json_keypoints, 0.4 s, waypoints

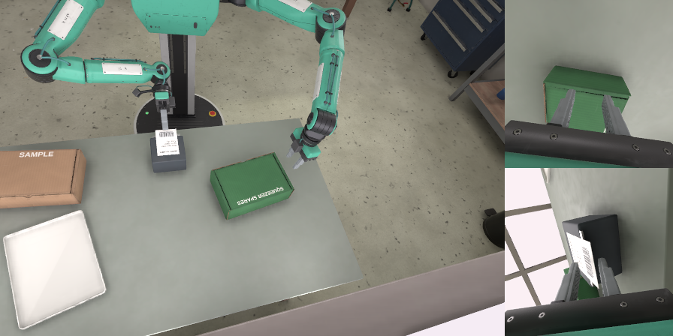R 537 -51 85, 89 8 -44, -44 -3 -90, 28. L 726 398 141, 5 -17 -98, 96 28 0, 40. Base. Camera 1279 13 1058, -49 21 -85, 13 98 17
{"right": {"points": [429.5, -60.8, 137.8, 547.3, -50.4, 106.4, 526.3, -52.0, 63.6]}, "left": {"points": [719.6, 418.3, 258.9, 754.5, 406.7, 140.8, 696.8, 390.0, 140.7]}, "base": [0.0, 0.0, 0.000]}

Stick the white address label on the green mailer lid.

{"right": {"points": [429.3, -61.2, 138.2, 541.1, -51.1, 94.5, 532.3, -51.8, 76.5]}, "left": {"points": [719.4, 418.1, 259.1, 754.3, 406.5, 141.0, 696.6, 389.9, 140.9]}, "base": [-0.2, 0.0, 0.000]}
